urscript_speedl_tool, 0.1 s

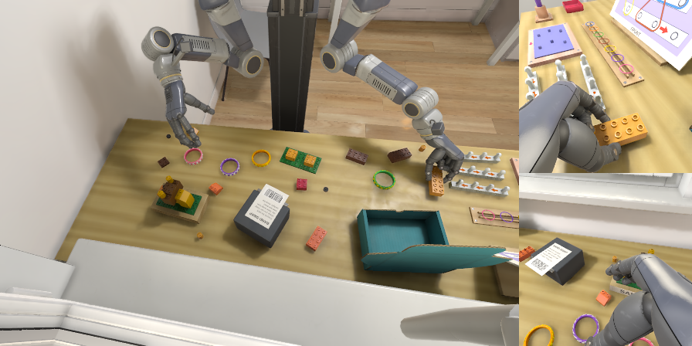R -198 570 483, 55 82 -15, -27 0 -96, 96, tips 15 -12 123, 21 106 124, 4 106 125, -13 107 122, -28 104 102. L 486 730 379, -12 84 -53, -97 1 24, 15, tips 15 -25 124, 15 -66 125, 7 -43 68, -10 -41 60, -21 -40 54. Base. Camera 1521, -6 87 50, 100 7 0

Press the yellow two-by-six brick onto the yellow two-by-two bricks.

speedl(in_tool([0.000, 0.000, 0.000, 0.00, 0.00, 0.00]), a=5) # right
rq_move(0) # right
set_thumb([0.000, 0.000, 0.000]) # right
set_index([0.000, 0.000, 0.000]) # right
set_middle([0.000, 0.000, 0.000]) # right
set_ring([0.000, 0.000, 0.000]) # right
set_little([0.000, 0.000, 0.000]) # right
speedl(in_tool([0.038, 0.159, -0.053, -0.19, 0.01, 0.29]), a=5) # left
rq_move(254) # left
set_thumb([0.000, 0.000, 0.000]) # left
set_index([0.000, 0.000, 0.000]) # left
set_middle([0.000, 0.000, 0.000]) # left
set_ring([0.000, 0.000, 0.000]) # left
set_little([0.000, 0.000, 0.000]) # left
set_base([0.000, 0.000, 0.00])
